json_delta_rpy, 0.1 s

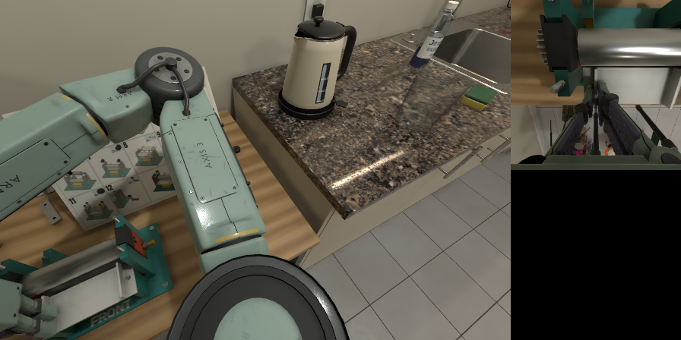R 244 349 909, 1 1 -100, 48 -88 0, 6. Base. Head 2 52. Camera 231 2 1340, 62 2 -79, 3 -100 0

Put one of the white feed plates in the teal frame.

{"arm": {"grip": 0.15}}
